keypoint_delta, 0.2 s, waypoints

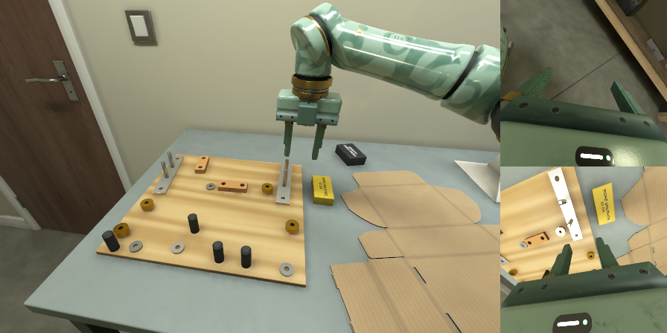R 108 244 414, 0 100 0, 97 0 -24, 46. L -284 850 -421, 29 51 -81, -82 -31 -48, 110. Base. Head -14 34. Camera 1233, 0 56 83, 100 0 0

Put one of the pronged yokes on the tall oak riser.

R500500499502500501502499502 L501499499499500500499500500 B506517506
